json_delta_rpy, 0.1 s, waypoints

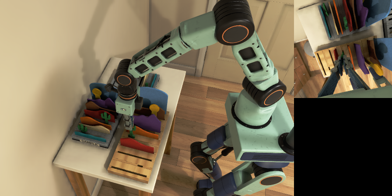R 496 32 933, 1 0 -100, -26 -97 0, 5. Base. Camera 414 662 1823, 1 -65 -76, -100 -3 0

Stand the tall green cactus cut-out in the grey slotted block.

{"arm": {"position": {"x": 0.8, "y": -1.0, "z": 21.2}, "grip": 0.00}, "base": {"forward": 0.2, "left": -0.1, "turn_left": 0.0}}
